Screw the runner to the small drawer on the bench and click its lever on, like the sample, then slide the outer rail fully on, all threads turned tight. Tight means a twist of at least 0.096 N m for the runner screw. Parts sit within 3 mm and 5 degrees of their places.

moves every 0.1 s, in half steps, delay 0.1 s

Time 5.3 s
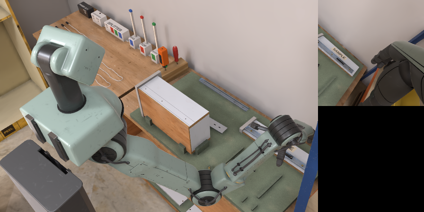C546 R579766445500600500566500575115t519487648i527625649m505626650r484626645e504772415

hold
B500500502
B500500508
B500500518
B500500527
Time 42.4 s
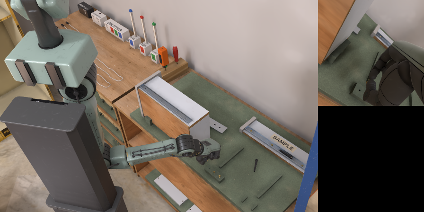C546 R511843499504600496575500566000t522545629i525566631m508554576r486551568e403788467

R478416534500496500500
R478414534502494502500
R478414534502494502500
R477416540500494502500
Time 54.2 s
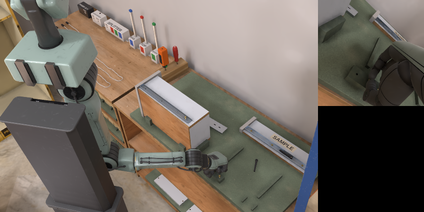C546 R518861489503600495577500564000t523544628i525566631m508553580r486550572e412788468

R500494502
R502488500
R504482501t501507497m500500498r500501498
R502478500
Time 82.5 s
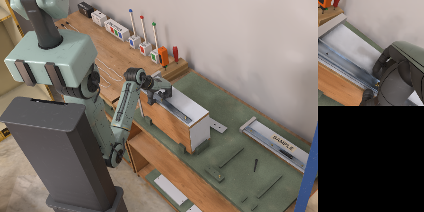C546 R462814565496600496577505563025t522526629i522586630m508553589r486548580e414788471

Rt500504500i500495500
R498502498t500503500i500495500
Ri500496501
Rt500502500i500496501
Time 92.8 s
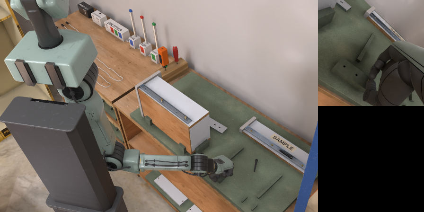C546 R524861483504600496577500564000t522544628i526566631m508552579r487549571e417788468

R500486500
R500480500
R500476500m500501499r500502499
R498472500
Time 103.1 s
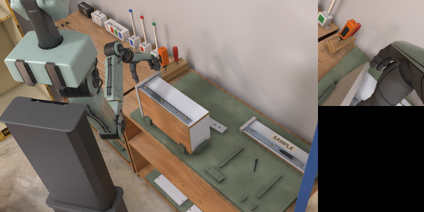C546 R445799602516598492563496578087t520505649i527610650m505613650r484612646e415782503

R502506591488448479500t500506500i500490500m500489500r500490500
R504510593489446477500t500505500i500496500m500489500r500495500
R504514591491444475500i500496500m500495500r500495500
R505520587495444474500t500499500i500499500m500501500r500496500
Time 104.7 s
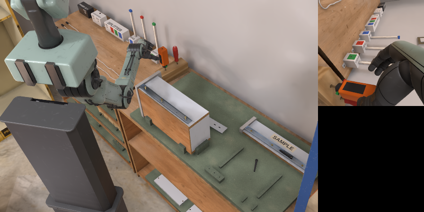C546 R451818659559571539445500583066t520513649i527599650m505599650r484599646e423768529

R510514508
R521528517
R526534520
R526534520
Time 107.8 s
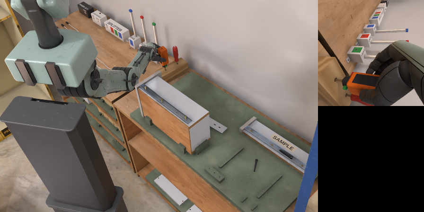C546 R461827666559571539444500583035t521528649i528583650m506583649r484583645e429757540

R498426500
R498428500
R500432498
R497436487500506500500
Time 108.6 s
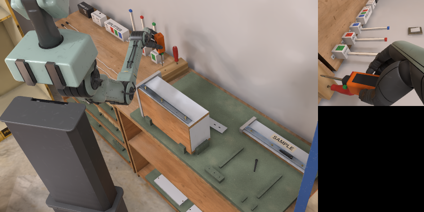C546 R459798658562571533453499588035t522528649i528583650m506582650r484582645e425767530

R484420441500522498500
R483418439500524500500
R483416437500524500500
R481416436500524498500t500543483m500487495
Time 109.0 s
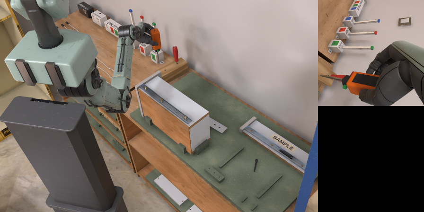C546 R455781644566571523468499595035t522528649i528583650m505582650r484582645e420771525

R484418435498524498500
R481424430498524500500
R480434424498526500500
R478452415498528500500
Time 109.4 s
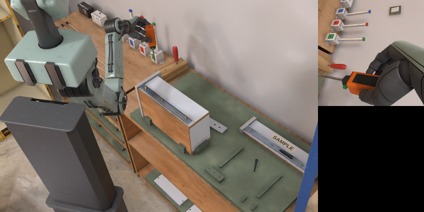C546 R451765628569571511486499599035t522528649i528583650m505582650r484582645e416773523

R476470406498526500500
R475488402498526498500
R475502402498526498500t499543483
R475512402498524500500
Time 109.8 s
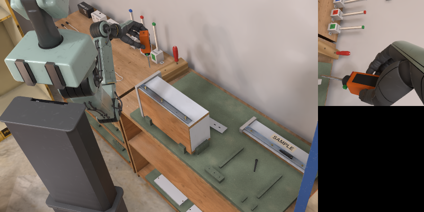C546 R446762607570571498504498600035t522528649i528583650m505582650r484582645e410777515

R475514402498524500500
R477514417498520500500
R484516441498516500500
R491514465
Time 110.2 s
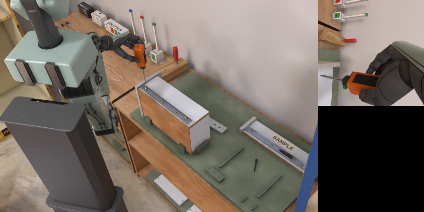C546 R441766587569571487519499598035t522528649i528583650m505582650r484582645e407782504

hold
R500500500498502500500
hold
Rt498543483
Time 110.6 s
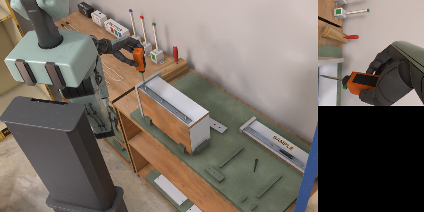C546 R441767587569571486520499598035t522528649i528583650m505582650r484582645e407782503

R498502500496500499500
R500504502492500498500
R501506504
R499508504
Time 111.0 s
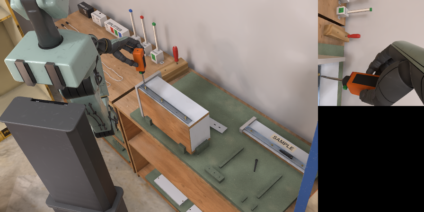C546 R441768587569570484520503598035t521528649i528583650m505583650r484582645e407782504

R500508500
R500506498
R500506498
R498508500
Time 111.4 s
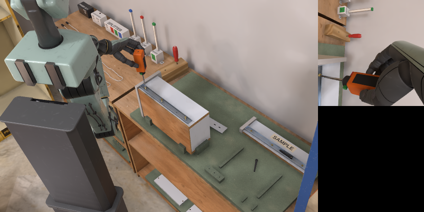C546 R441770587569570484521502598035t521528649i528583650m505582650r484582645e407782503

R498508500
R500510500
R500512498
R502512498
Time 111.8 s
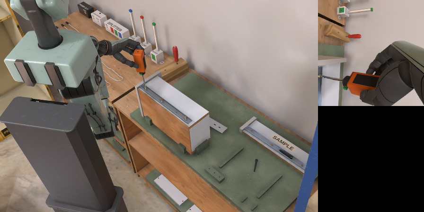C546 R440770588570570485520501598035t519528649i527582650m505583649r484582645e407782502

R502512498t500544482r501493498
hold
R500512498
hold
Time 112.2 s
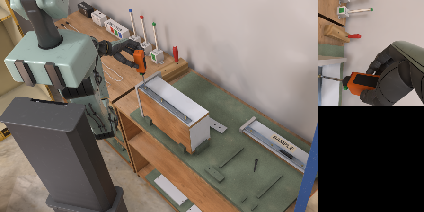C546 R440770588570570485520501598035t519528648i527582650m505582649r484582645e407783502

R500512498
hold
hold
R502512498
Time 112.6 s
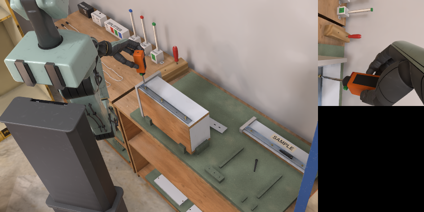C546 R440771588570570485520501598035t519528648i527582650m505582649r484582645e407783502

hold
hold
hold
R500510498
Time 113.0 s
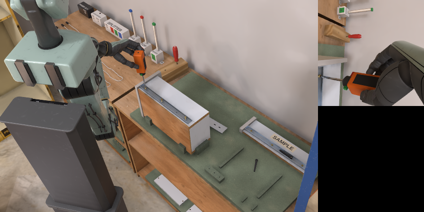C546 R440771588570570485520501598035t519528648i527582650m505582649r484582645e407783501

R500510498
hold
R502510498
hold
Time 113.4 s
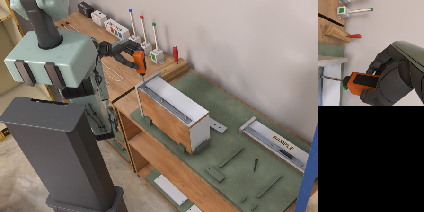C546 R440771587570570485520501598035t519528648i527582650m505582649r484582645e407783501

R500510498t502545483
R500510498
hold
R502510500
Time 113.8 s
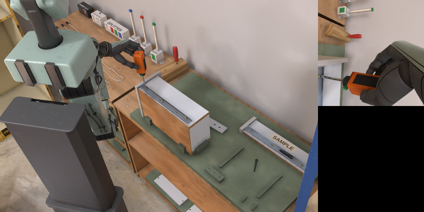C546 R440772587570570485520501598035t519528649i527582650m505582649r484582645e407783501

R502510500
hold
R500510498
R500510498
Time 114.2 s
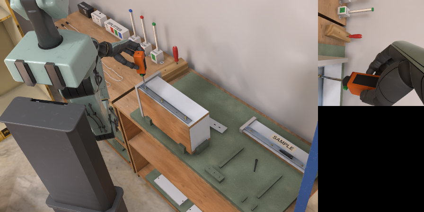C546 R440772588570570485520501598035t519528649i527582650m505582649r484582645e408783501

hold
R502510498
hold
R502510498
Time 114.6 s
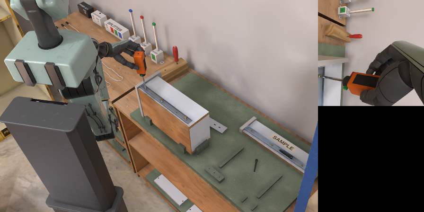C546 R440772587570570485520501598035t519528649i527582649m505582649r484582645e408783501

hold
hold
hold
Rt504546482i499476493m501488497r501494499
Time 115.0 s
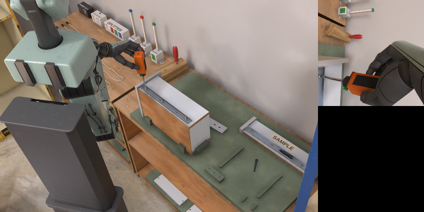C546 R440772588570570485519501598036t517526649i528579649m505581649r484582645e408783500

R500508498i499478493m501489497r501495499
Rt506546483i499480494m501490498
Rt506544484i499481494m500491498r500495499
Rt506542485i499482495r500496499
R502506498t506541486i499483495
R503502497t506540486m501491498
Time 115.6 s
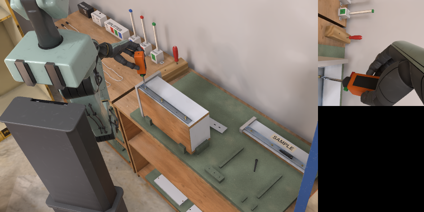C546 R440772588570570486518501598036t516525649i526579649m505581649r484583645e408783500

R503500497m501492498
R502496498i500483495
R501496496498502502500t506539487
R499496496498496502500t506540486
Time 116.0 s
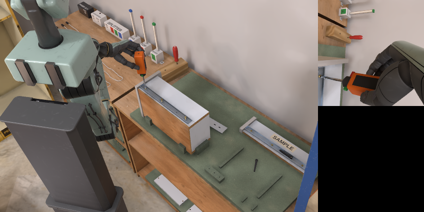C546 R440772588570570486518502598036t518526649i527580649m506582649r485583645e408783500

R499494494498490500500t506540486
R499494494498488500500
R499494496498488500500t505542485i499480494m500490498
R499494496498488500500t505544483i499477493m500489497r500496499
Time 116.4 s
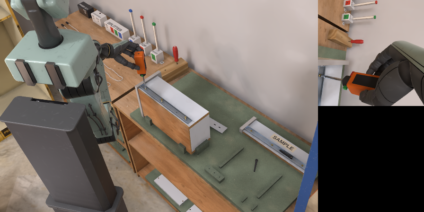C546 R441772587571570493507503600036t521527649i527582650m506582650r485582645e409784497

R499494496500488500500t504545482i499475492r500496499
R499494496500488500500t503543483i500475492m500488496
R498494498500492500500t502542484
R498492500
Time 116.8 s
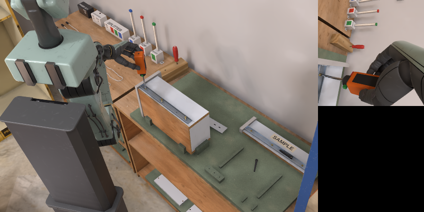C546 R441771587571570499499503600035t522528649i526583650m505582650r484582645e410785495

R498492500t501540485i500475492m501489496
R500492500
hold
hold
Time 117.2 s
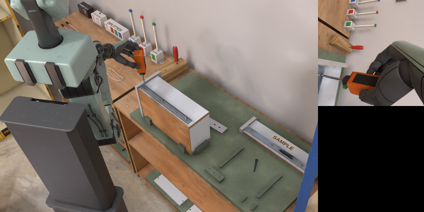C546 R440770587571570499499503600035t522528649i526583650m505582650r484582645e410785495

hold
R498498500
R501496496500502500500
R511488486500508500500t500540485i500476492
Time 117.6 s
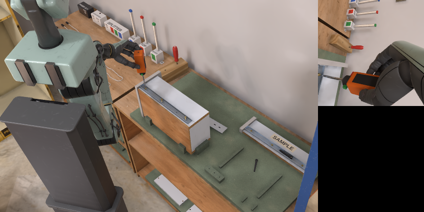C546 R441770586571570498499503600035t522528649i526583650m505582650r484582645e410785496

R526480473500516500500
R547482455500526500500
R563486438500536500500
R568490433498540500500
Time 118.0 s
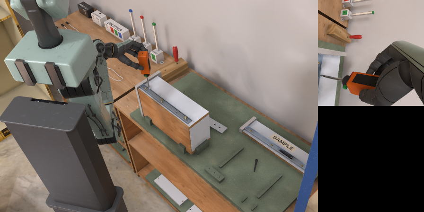C546 R450767576569571485518503598035t522528649i527583650m506582650r484582645e411785496

R563490438498538498500
R547498453498530498500
R529504470498518500500
R514504485498508500500t499540485i500475492
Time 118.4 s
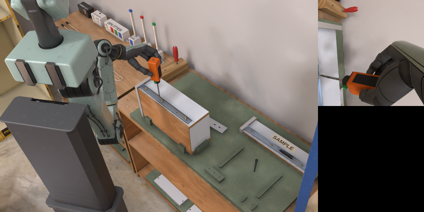C546 R460766565564571470539504592035t522528649i527583650m506582650r484582645e413785495

hold
hold
R498498500500500498500
R498500500
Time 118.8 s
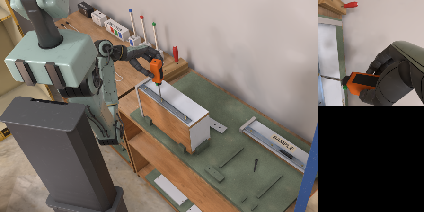C546 R461767564564570469540503592035t521528649i527583650m506583650r484582645e413785495

R498502498502500498500
R498506498
R498508498
R500506500
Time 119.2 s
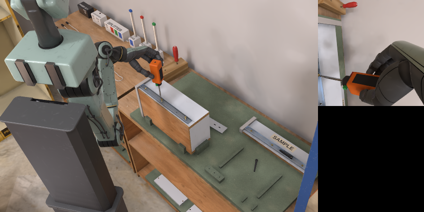C546 R461768564565570470540502592035t521528649i527583650m506583650r484582645e413785493

R500506502
R500506500
R500506500
R500508500
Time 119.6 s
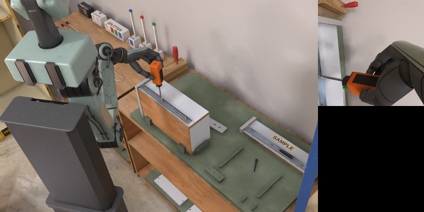C546 R461770564565570470540502592035t521528649i527583650m506583650r484582645e413786491

R498508498
R498508498
hold
R502510500
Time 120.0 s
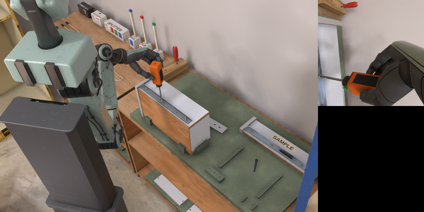C546 R461770565565570471540501592035t520528648i527583650m505583650r484583645e413786491

hold
hold
Rt501541485m501487496
R500508498
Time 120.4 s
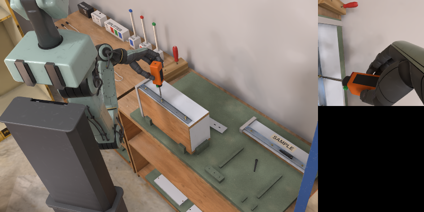C546 R461770565565570471540501592035t520528648i527583650m506583650r484583645e413786491

R500508498
R500510498
hold
hold
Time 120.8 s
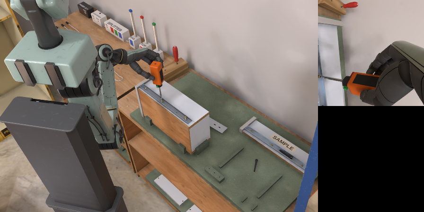C546 R461770565565570471540501592035t520528648i527583650m506583650r484583645e413786490

hold
R500510498
hold
hold
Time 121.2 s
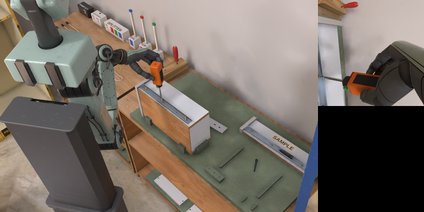C546 R460771565565570471540501592035t520528648i527583650m506583650r484583645e413786490

hold
hold
R500510498
hold
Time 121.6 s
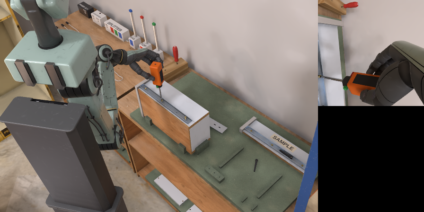C546 R460771565565570471540501592035t520528648i527583650m506583650r484583645e413786490

hold
R502510498
hold
hold
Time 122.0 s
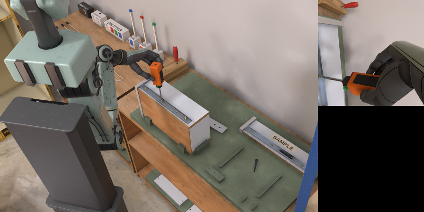C546 R461771565565570471540501592035t520528648i527583650m506583650r484583645e413786490

hold
R500510498
hold
hold
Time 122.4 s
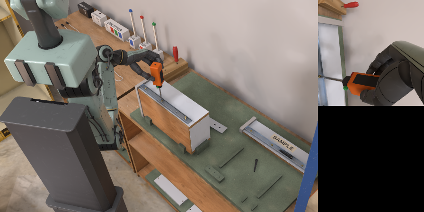C546 R460772565565570471540501592035t520528648i527583650m506583650r484583645e413786489

hold
R502510498
hold
hold
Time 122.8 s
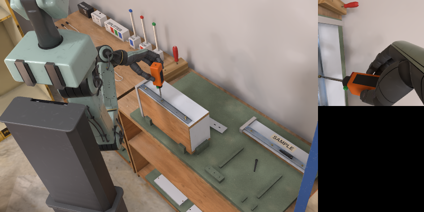C546 R461772565565570471540501592035t520528648i527582650m506583650r484583645e413786489

R500508498
hold
hold
Rt502541485m500487496r501496500
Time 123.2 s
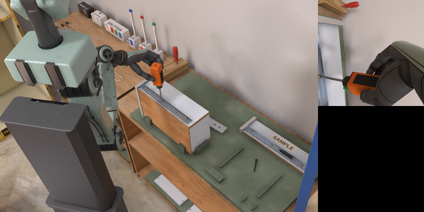C546 R461772565565570471539501592035t519528649i527582650m506583650r484583645e413786489

hold
hold
hold
R500502498
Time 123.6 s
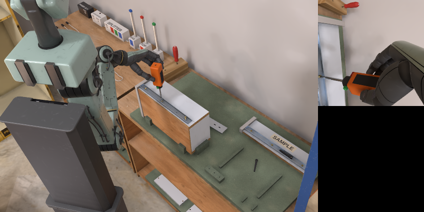C546 R461772565566570471539501592036t519528649i527582650m505583650r485583645e413786489

R500500498
R500496498
R498494498t504542484m500488496r500495499
R499494496498498500500
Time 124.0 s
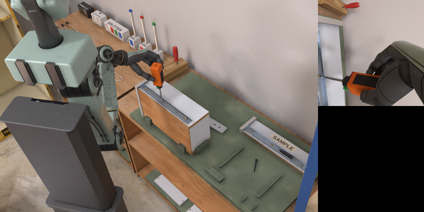C546 R461772565565570471539502592036t520528649i527582650m505583650r485583645e413786489

R497492495500490500500
R497492495500488502500
R497492495500486500500
R497494497500486500500
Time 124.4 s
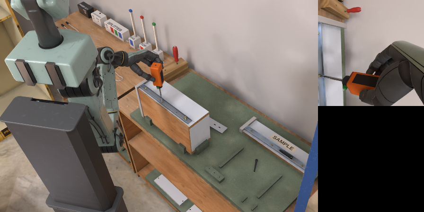C546 R461771564568570477530502595035t521528649i527582650m505582650r485582645e413787486

R498498498498486500500
R499498496500488500500
R499498496500488500500
R498496498
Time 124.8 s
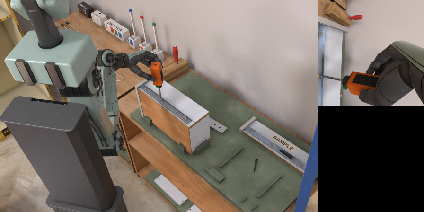C546 R460771564570570484520502598035t521528649i527582650m505582650r485582645e413787482

R500494500
R500492500500500500500
R500492500
hold
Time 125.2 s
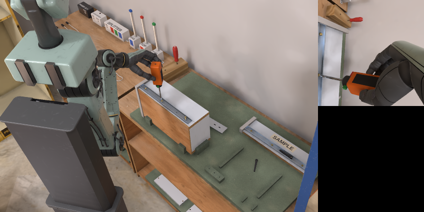C546 R460770564570570485519502598035t521528649i527582650m505582650r485582645e414787483

hold
hold
hold
R508490492500506500500
R518482482500514500500
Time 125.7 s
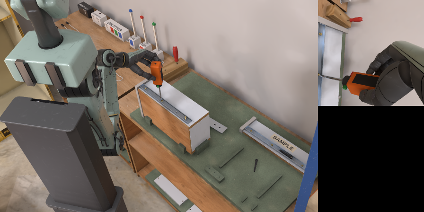C546 R461769563570570484520502598035t521528649i527582650m505582650r485582645e414787483

R534484469500524500500
R546492457500534500500t500541484m501488496
R554492449500538498500
R559492448498540498500
